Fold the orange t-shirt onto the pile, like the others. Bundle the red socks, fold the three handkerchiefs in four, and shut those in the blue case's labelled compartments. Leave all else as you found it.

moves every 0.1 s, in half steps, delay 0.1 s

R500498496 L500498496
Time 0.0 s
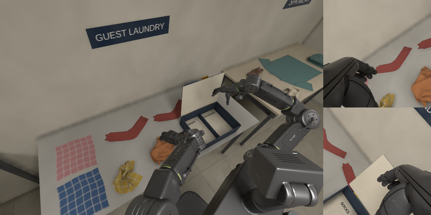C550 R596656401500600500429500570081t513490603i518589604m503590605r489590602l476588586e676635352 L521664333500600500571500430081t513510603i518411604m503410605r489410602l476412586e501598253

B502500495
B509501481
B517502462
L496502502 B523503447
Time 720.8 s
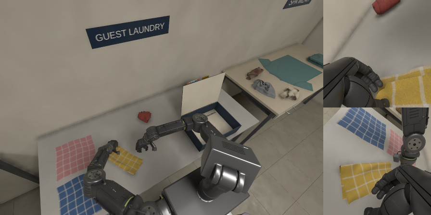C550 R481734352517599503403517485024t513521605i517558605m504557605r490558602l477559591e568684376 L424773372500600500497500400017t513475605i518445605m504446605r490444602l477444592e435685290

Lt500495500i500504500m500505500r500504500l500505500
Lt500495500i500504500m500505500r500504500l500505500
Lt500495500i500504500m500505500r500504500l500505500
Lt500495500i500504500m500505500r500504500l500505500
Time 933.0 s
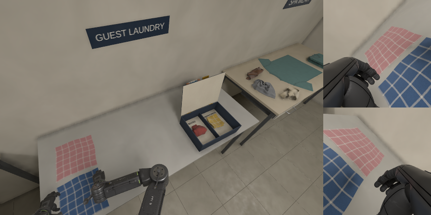C550 R416744303496600507447492584058t512504604i518574606m503575605r490575602l477576591e501694304 L368744277497600508541508409058t513496605i518426605m503426605r490425602l477425592e326667210

R462506473e435462513 L479506485498496499500e486514476
R482502487 L491502492
hold
hold
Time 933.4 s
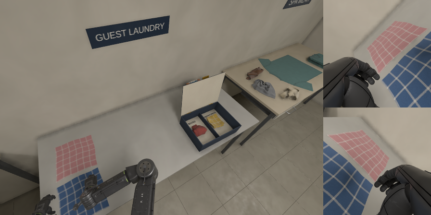C550 R410745299497600506448493585058t512504604i518574606m503575605r490575602l477576591e493689305 L364746275498600507543507410058t513496605i518426605m503426605r490425602l477425592e324669207

hold
R501498498
hold
L501500498
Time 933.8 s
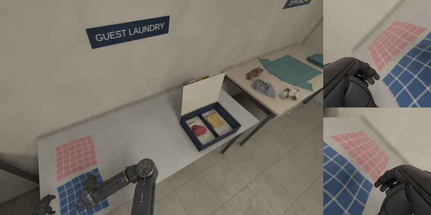C550 R410745299497600506448493585058t512504604i518574606m503575605r490575602l477576591e493689305 L365745275497600506543507410058t513496605i518426605m503426605r490425602l477425592e324669207

L503500499
hold
hold
hold
R500512500e493494500 L503512499
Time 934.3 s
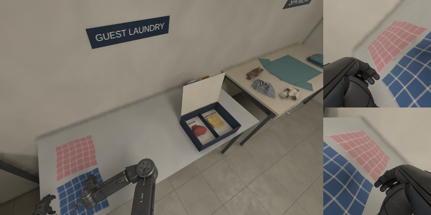C550 R410745299497600506448493585058t512504604i518574606m503575605r490575602l477576591e493689305 L365746275497600506543507410058t513496605i518426605m503426605r490425602l477425592e324669207

R499528502498500499500e492490502 L503528502498498499500
R499548506497498498500e483486502 L504550505497496498500
R499564509493498496500e483494502 L506564506495494497500
R500572512493498496500e482512499 L508572507493494496500
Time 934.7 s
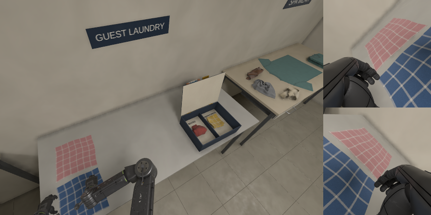C550 R409751300497600504447495585058t512504604i518574606m503575605r490575602l477576591e491688306 L365751276498600505544505411058t513496605i518426605m503426605r490425602l477425592e324671210

R500570512493498496500e485524498 L508570507493494496500e504562525
R501560505 L507560504e504562516
R502550501 L503550499
R501542498 L501542498
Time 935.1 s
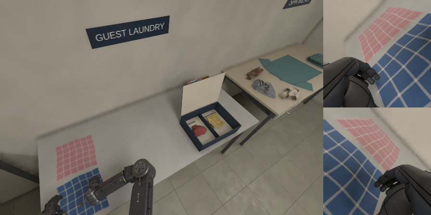C550 R409764302500600501446499584058t512504604i518574606m503575605r490575602l477576591e489692305 L366764277500600501547501412058t513496605i518426605m503426605r490425602l477425592e326682215

R501540498 L500540496
R501536498 L501536498
R501530498 L501530498
R501524498 L501524498
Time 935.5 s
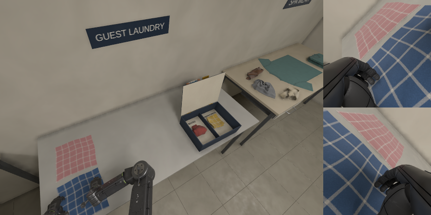C550 R409770302500600501446499584058t512504604i518574606m503575605r490575602l477576591e488695305 L366771277500600501547501412058t513496605i518426605m503426605r490425602l477425592e326686215

R501518498 L501518498
R501514498 L501514498
R501510498 L501510498
hold
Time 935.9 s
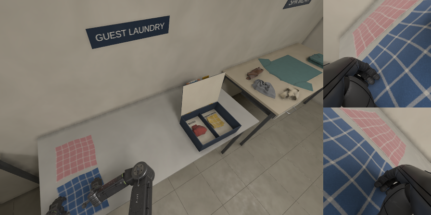C550 R409774302500600501446499584058t512504604i518574606m503575605r490575602l477576591e487698304 L366774277500600501547501412058t513496605i518426605m503426605r490425602l477425592e327690216

L501502498
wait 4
R503498499 Lm500499500
hold
Lt500500499
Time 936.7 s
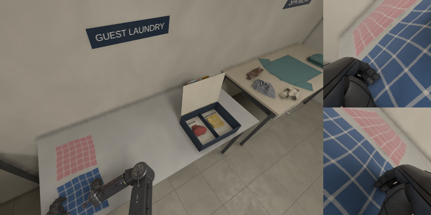C550 R409774302500600501446499584058t512504604i518574606m503575605r490575602l477576591e487698304 L366774277500600501547501412058t513496605i518426605m503426605r490425602l477425592e327690216

hold
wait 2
Rt500504500i500499500m500497500r500497500l500497500 Lt500496501i500502500m500502500r500503500l500502500
Rt500506500i500497500m500495500r500495500l500495500 Lt500493501i500504500m500505500r500505500l500504500
Rl500495500 Lr500505500l499503500
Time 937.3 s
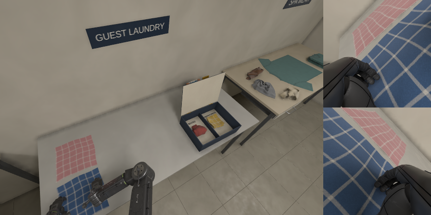C550 R409774302500600501446499584054t513507604i518573606m503573605r490572602l477573592e488698304 L366774277500600501547501412055t513495604i518427605m503427605r490427602l478429593e327690216

Rt500505500i500496500m500495500r500495500l500495500 Lt500495500i500504500m500505500r500505500l499501499
Rt500505500i500496500m500495500r500495500l500494500 Lt500496500i500504500m500505500r500505500l499498499
Ri500496500m500495500r500495500l500494500 Li500505500m500505500r500505500l499498498
Rt500504500i500496500m500495500r500495500l500495500 Lt500496500i500505500m500505500r500505500l499492498
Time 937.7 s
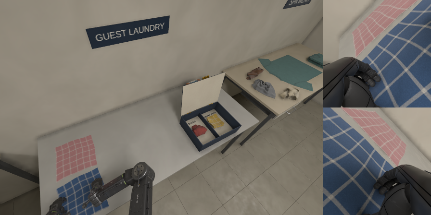C550 R409774302500600501446499584044t513512604i518569606m503568605r490567602l477567592e488698304 L366774277500600501547501412047t512491605i518431605m503432605r490432602l478432593e327690216

Rt500504500i500495500m500495500r500495500l500494500 Lt500496500i500505500m500505500r500505500
Rt500504500i500495500m500495500r500495500l500494500 Lt500496500i500505500m500505500r500505500l500495499
Rt500504500i500495500m500495500r500495500l500495500 Lt500495500i500505500m500505500r500505500
Rt500504500i500494500m500495500r500495500l500495500 Li500506500m500505500r500505500
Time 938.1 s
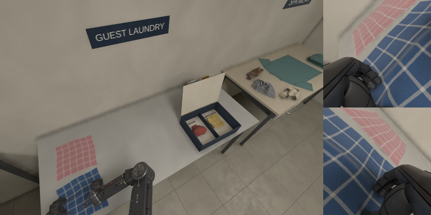C550 R409774302500600501446499584034t513516604i518564606m503562605r490561602l477560592e488698304 L366774277500600501547501412039t512489605i518437606m503438605r490438602l477424592e327690216

Rt500504500i500494500m500495500r500495500l500495500 Lt500495500i500506500m500505500r500505500
Rt500504500i500494500m500495500r500495500l500495500 Lt500495500i500506500m500505500r500505500
Rt500504500i500493500m500495500r500495500l500495500 Lt500495500i500506500m500505500r500505500
Rt500505500i500493500m500495500r500495500l500495500 Lt500495500i500506500m500505500r500505500
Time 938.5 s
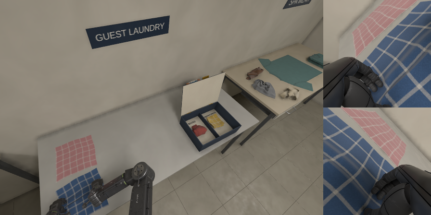C550 R409774302500600501446499584023t513521605i518556606m503555605r490555602l477554592e488698304 L366774277500600501547501412028t512485605i518445606m503445605r490445602l477425592e327690216

Rt500505500i500493500m500495500r500495500l500495500 Lt501494500i500506500m500505500r500505500
Rt500505500i500493499m500495500r500495500l500495500 Li500506500m500505500r500505500
Rt500505500i500493499m500495500r500495500l500495500 Lt500494500i500507500m500505500r500505500
Rt500505500i500493500m500495500r500495500l500495500 Lt500494500i500507500m500505500r500505500
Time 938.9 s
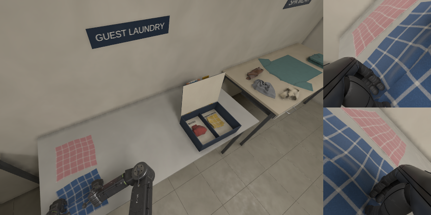C550 R409774302500600501446499584010t513526605i518548605m503549605r490549602l477548592e488698304 L366774277500600501547501412017t513481605i518452606m503451605r490451602l477425592e327690216

Rt500506500m500495500r500495500l500495500 Lt500494500i500507499m500505500r500505500
Rt500506500i500494499m500495500r500495500l500495500 Lt500494500i500508498m500505500r500505500
Rt500506500i500493498m500494500r500494500l501495500 Lt500494500m500505500r500505500
Rt500506500m500494500r500494500 Lt500493500m500505500r500505500
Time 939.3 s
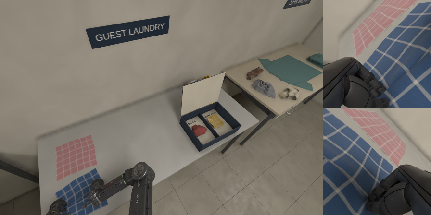C550 R409774302500600501446499584000t513531605i518542606m503544606r490543603l476542592e488698304 L366774277500600501547501412005t512476605i518459605m503456606r490456602l477425592e327690216

Rt500507500m500495500 Lt500493499m500506499r500505500
Rt500508499 Lt500492499
Ri499497499 Lt500495499m500502499
Rt501510497i499494498m501497499 Lt501490497i499504498m501502498
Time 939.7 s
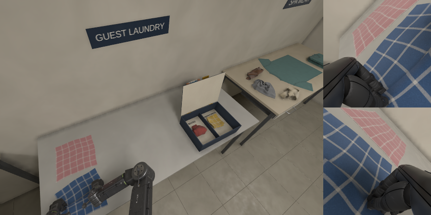C550 R409774302500600501446499584000t512535606i519541605m503538606r490538602l477540592e488698304 L366774277500600501547501412000t513472605i518461605m503459606r490462602l477425592e327690216

Rt501515495i498492497m501496498 Lt501485495i499507497m501504498
Rt501515495
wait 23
Rt502510497i500495498m500500499r499503501l498503501 L501500498t501489497i499503499m500501499r499497501
R501496498t501493501i501510502m499515502r498514502l498512503 L501498498t500503500i500488503m499487502r498486502
R501492498t501474500i501529502m499531501r498530502l498527502 L501494498t500519500i501473502m499473501r498470502l500499500
R501488498t501473500i500530501m500534500r500534500l501530499 L501490498t500525500i500469501m500471500r499470500
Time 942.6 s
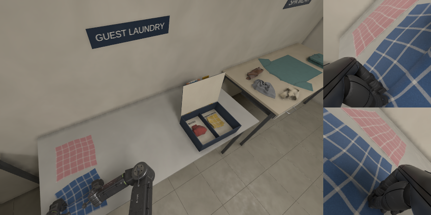C550 R409774302500600501446499584000t512536605i518542605m503541606r489542603l476543593e488698304 L366774277500600501547501412000t513471605i518459605m503457606r489458603l477425592e327690216

R501486498t500473498i499525499m501523498r501523498l502523497 L501486498t500522499m501476498e503486506
R501484498t500485498i499516497m501511498r502510497l501513497 L501484498i499485498m501486498r501492498e499484502
R501482498i499507498r501504498l501507498 L500482500m500494499r501494498
R500482500i500503499r501502499 L500482500m500498500
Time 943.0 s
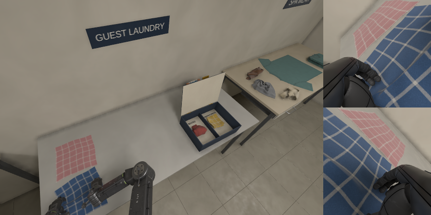C550 R409772302500600501446499584053t513507605i518571606m503573605r489573603l476573592e488697304 L366772277500600501547501412054t513495605i518429606m504427605r488429603l477424592e327688216

R500484500e496486502 L500482500
R501486498 L501486498
R501490498 L501490498
R501492498 L501492498
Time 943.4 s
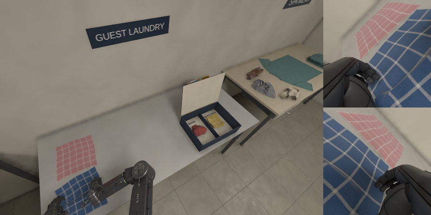C550 R409769302500600501446499584058t513504604i518574605m503574605r490575602l477577591e488695305 L366769277500600501547501412059t513496604i517425606m504425605r489425602l477424592e326686215

R501494498 L501494498
R501494498
L501496498
hold
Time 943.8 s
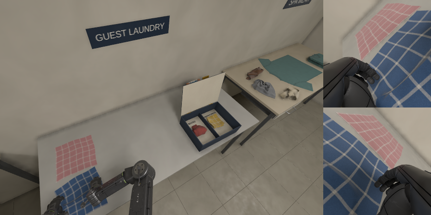C550 R409768302500600501446499584058t513504604i518574605m503574605r490575602l477577591e488694305 L366769277500600501547501412059t513496604i517425606m504425605r489425602l477424592e326685215

hold
hold
R497502505t500498500i500502500m500502500r500502500l500502499 L501502503499498502500t500495500i500502500m500503500r500503500l500503500
R494504510t500496500i500504500m500504500r500504500l500503499 L498502508t500493500i500507500m500505500r500506500l500505500
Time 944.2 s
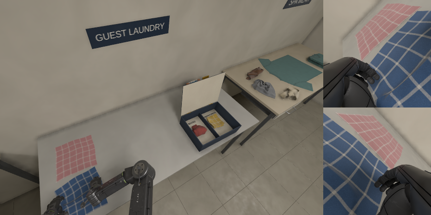C550 R409768302500600501446499584058t513504604i518574605m503575605r490575602l477577591e488694305 L366768277500600501547501412059t513496604i517425606m504425605r489425602l477424592e326685215

R489506515500498500500l500503499 L496504511500498500500i500505500m500505500l500504500
R489506515 L496504511500498500500t500494500i500504500m500505500r500505500l500501499
R491510511 L498508508i500504500m500505500r500504500l499498498
R495512509 L497512505500498500500t500495500i500503500m500501500l499500498
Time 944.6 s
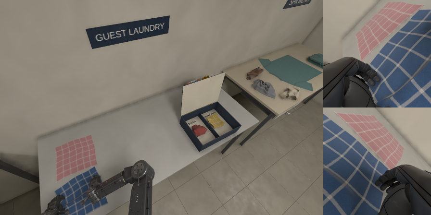C550 R407769305500600501446499584065t513500604i518578605m503578605r490579602l477580590e487694305 L365769279500600501548501412046t513489604i517431606m504431605r489432602l478432593e327686216

R498516503 L499516502t501481497i500511499m500505499
R499518502 L500518500t500497500i500503500m500501500l500498499
R501518498 L501516498t500504500i500499500m500502500l500501500
R501514498 L501514498l500501500
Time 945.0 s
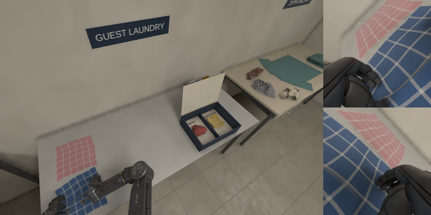C550 R407773306500600501446499584065t513500604i518578605m503578605r490579602l477580590e486697305 L365773279500600501549501413033t513481604i517437605m504434605r489434602l477431592e327688217

R501512498 L503512499
R501512498 L503512499
L501508498e503498506
Le505498507
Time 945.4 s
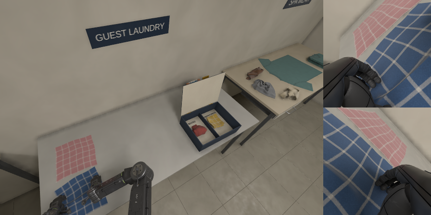C550 R407774306499600501446499584066t512500604i518578605m503578605r490579602l477580590e486698304 L365774280500600501549501413040t513487604i517434605m504434605r489434602l477433592e328690217

Lt500500501
hold
Li500501500
Rt500504501i500498500m500497501r500497500l500498501 Lt500498500i500503500m500502500r500503500l500503500
Rt500506500i500496500m500495500r500494500l500496502 Lt500495500i500505500m500505500r500505500l500506500
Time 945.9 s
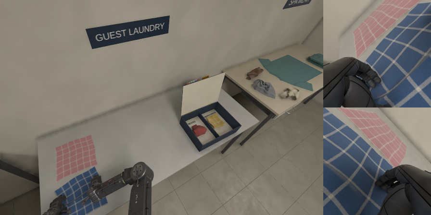C550 R407774306499600501446499584065t512500604i518578605m503578605r490579602l477580590e486698304 L365774279500600501549501413039t513487605i517435605m504435605r489434602l477433592e328689218

Ri500496500 Li500505500
Ri500496500m500495500r500495500l500496501 Li500506500m500505500r500505500l500506500
Rt500505500i500496500m500495500r500495500l500494501 Lt500495500i500506500m500505500r500505500l500505500
Rt500506500i500495500m500495500r500495500l500494500 Lt500495500i500506500l500505500
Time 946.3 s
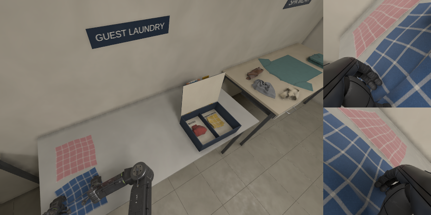C550 R407774306500600501446499584057t512504604i518573605m503574605r490572602l477574592e486698304 L365774279500600501549501413030t513484605i517441606m504441605r489441602l477440592e328689218

Rm500495500r500495500l500495500 Lt500495500i500506500m500505500r500504500l500505500
Rt500506500i500495500m500495500r500495500l500496500 Lt500494500i500506500m500505500r500504500l500505500
Rt501506500i500495500m500495500r500495500l500495500 Lt500494500i500506500r500504500l500505500
Rt501506500i500495500m500495500r500495500l500495500 Lt500494500i500506500m500505500r500504500l500505500
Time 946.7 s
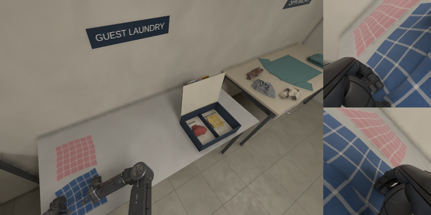C550 R407774306499600501446499584048t512508604i518569605m503568605r490566602l477567592e486698304 L365774279500600501549501413020t512480605i517448606m504447605r489445602l476446592e328689218

Rt501506500i500495500m500496500r500495500l500496500 Lt500494499i500507499m500505500r500504500l500505500
Ri500495500m500496500r500495500l500495500 Lt500493499i500507499m500505500r500504500l501505500
Rt500505500i500495500m500496500r500495500l500495500 Lt500493500i500506500m500505500r500505500l501505500
Rt500505500i500495500m500496500r500495500l500495500 Li500505500m500505500r500505500l500505500
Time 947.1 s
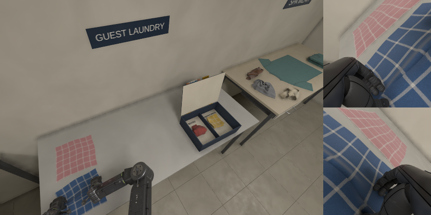C550 R407774306499600501446499584040t513512604i518565605m503563605r490560602l477562592e486698304 L365774279500600501549501413011t512476605i517454605m504451605r489450602l477452592e328689218

Ri500495500m500496500r500495500l500495500 Lt500494500i500506499m500505500r500505500l500505500
Rt500504500i500495500m500496500r500495500l500495500 Lt500492499i500507498m500505500r500505500l500505500
Rt500504500i500495500m500496500r500495500l500495500 Lt500491499m500505500r500505500l500505500
Rt500505500i500495500m500496500r500495500l500495500 Lt500496499m500506500r500505500
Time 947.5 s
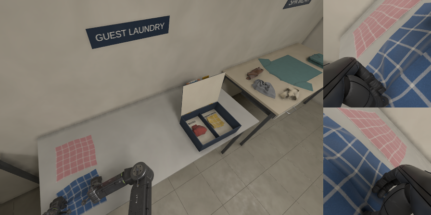C550 R407774306499600501446499584030t512516604i518559605m504558605r490554602l477555592e486698304 L365774279500600501549501413002t512473606i518459605m504456606r489456602l476458592e328689218

Ri500495500m500496500r500495500l500494500 Lt500494498i500502499m500502499r500506500
Rt500505500i500495500m500496500r500495500l500494500 Lt501489497i499505498m500502498
Rt500505500i500495500m500496500r500495500l500494500 Lt501484495i499507497m500502498
Rt500505500i500494500m500496500r500495500l501494500 Lt501483495
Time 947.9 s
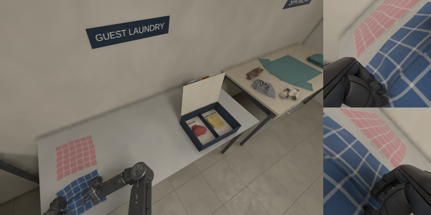C550 R407774306499600501446499584022t512520604i518555605m504554605r490548602l476549592e486698304 L365774280500600501549501413000t512472605i518461605m504458605r489461602l476460592e328689218

Rt500505500i500494500m500496500r500495500l501494500
Rt500505500i500494500m500496500r500495500l500494500
Rt500505500i500494500m500496500r500495500l500495500 Lt501484495
Rt500505500i500494500m500496500r500495500
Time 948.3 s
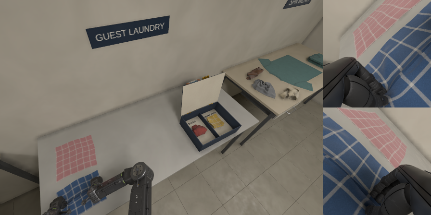C550 R407774306499600501446499584011t513525604i518548606m504549605r490543602l476542592e486698304 L365774279500600501549501413000t513472605i518461605m503458605r489462602l476460592e328689218

Rt500505500i500494499m500496500
Rt500505500i500494499m500496500
Rt500505500i500495498m500496500
Rt500506500m500496500
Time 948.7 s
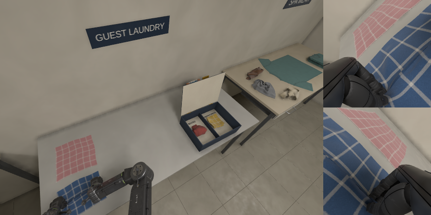C550 R407774305499600501446499584002t513529605i518542606m504544605r490539602l477540592e486698304 L365774279500600501549501413000t513472605i518461605m503458605r489462602l476460592e328689218

Rt500501500m500495500
Rm500495500
Ri499496499
hold
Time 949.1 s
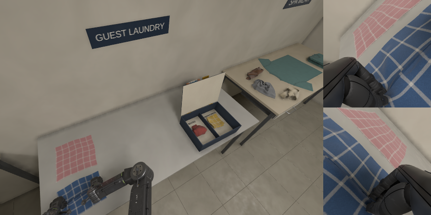C550 R407774306499600501446499584000t513528605i518542605m503540606r490538602l477540592e486698304 L365774280500600501549501413000t513472605i518461605m503458605r489462602l476460592e328689218

Rm500499499
Rt500508498i500499500m500498499
Rt501513496i499497498m500497498
Rt501516495i499495498m500496498
hold
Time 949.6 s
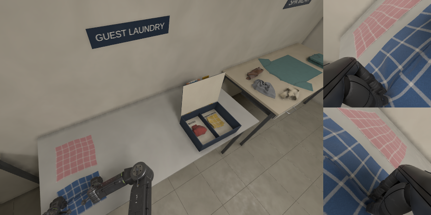C550 R407774306499600501446499584000t512528605i517541605m503540606r490538602l477540592e486698304 L365774279500600501549501413000t513472605i518460605m503458605r489462602l476460592e328689218

hold
Rm501495498
Ri500495498
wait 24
R504494498 L499492497
R504480498e502482504 L499478497
R502464497 L501462498
R502452497500498500500 L502452497500500500500
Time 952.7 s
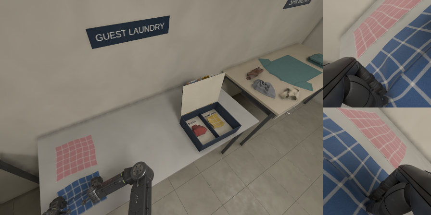C550 R407772306500600500446499584000t512528605i518541605m503540606r490538602l477540592e487696305 L365772280500600501549501413000t513472605i518461605m503458605r489462602l476460592e327687217

R503446495 L502446497
R505442496 L502444497
R506442494499500497500 L502442497e496460491
R505442491 L503442495498502499500
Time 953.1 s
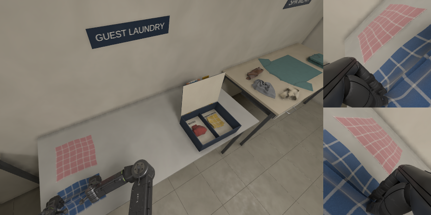C550 R407763305500600501445499583000t512528605i518541605m503540606r490538602l477540592e489690305 L365763279500600501549501413000t513472605i518461605m503458605r489462602l476460592e326681215

R506442490498502499500e503462502 L504442493
R507442488500504500500 L502442492500502500500
R510442487 L503442490500504500500
R509444484500504500500 L504444489
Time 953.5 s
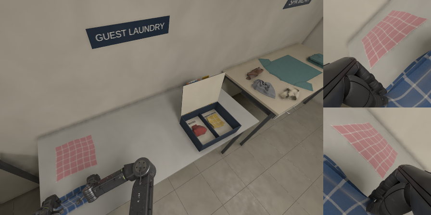C550 R408754304500600500446500584000t512528605i518541605m503540606r490538602l477540592e490685306 L366754278500600500548500412000t513472605i518461605m503458605r489462602l476460592e325676213

R511450481e497448498 L508448486500504500500
R512454479500504500500e490436497 L509454484500504500500
R513460478500504500500e491434495 L510462483500504500500
R512468479e494444494 L507468483500504500500
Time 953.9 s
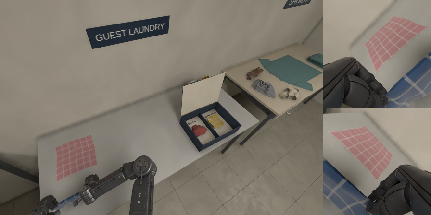C550 R410745301500600500448500585000t512528605i518541605m503540606r490538602l477540592e490677306 L367745276500600501546501411000t513472605i518461605m503458605r489462602l476460592e324671209

R509480484e496462495 L504480489
hold
hold
L503500499
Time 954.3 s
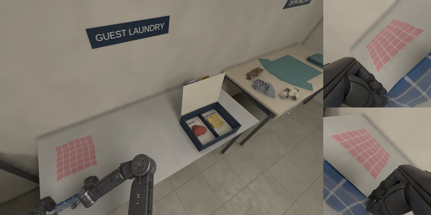C550 R411741298500600500449500586000t512528605i518541605m503540606r490538602l477540592e490670305 L367741274500600501544501410000t513472605i518461605m503458605r489462602l476460592e324669207

hold
R503498499
hold
hold
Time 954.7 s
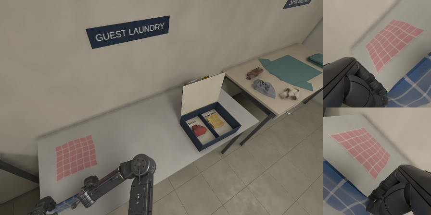C550 R411741298500600500449500586000t512528605i518541605m503540606r490538602l477540592e490670305 L368741275500600501545500410000t513472605i518461605m503458605r489462602l476460592e324669207

hold
hold
hold
hold
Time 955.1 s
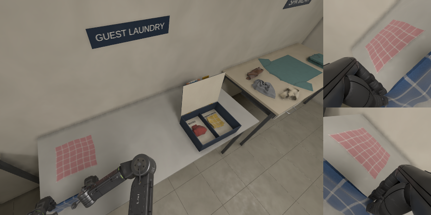C550 R411741298500600500449500586000t512528605i518541605m503540606r490538602l477540592e490670305 L368741275500600501545500410000t513472605i518461605m503458605r489462602l476460592e324669207

hold
hold
hold
R504508493 L504508493
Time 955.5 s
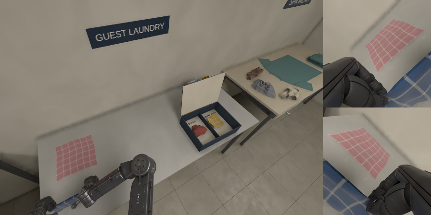C550 R411741298500600500449500586000t512528605i518541605m503540606r490538602l477540592e490670305 L368741275500600501545500410000t513472605i518461605m503458605r489462602l476460592e324669207

R507518488498502499500 L507516488498500499500
R508528486497502498500 L508526486497500498500e500508507
R506532490496500495500 L506530490495500497500
R501534498495500497500 L501534498494500499500
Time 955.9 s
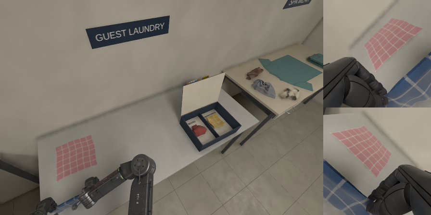C550 R412744297501600499449501586000t512528605i518541605m503540606r490538602l477540592e489672305 L369744273501600499545499410000t513472605i518461605m503458605r489462602l476460592e324670208

R496534507495500497500 L495536509494500499500
R489534519495500497500 L489534519495500497500
R487530527495500497500 L485530526495500497500
R484528532495500497500 L482526531495500497500
